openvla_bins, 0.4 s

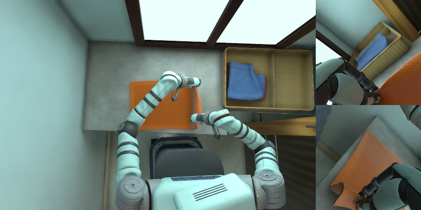R 190 77 1156, 10 14 99, -97 -19 13, 1, tips 12 30 105, 18 42 105, 2 44 106. L 191 -101 1175, 27 6 96, -95 20 26, 0, tips 14 -31 105, 18 -44 106, 3 -42 106. Base. Camera 1989, 0 -11 -99

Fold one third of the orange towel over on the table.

101 127 125 127 133 118 0 128 128 128 128 128 128 128 128 128 101 127 125 132 147 134 0 128 128 128 128 128 128 128 128 128 128 128 128
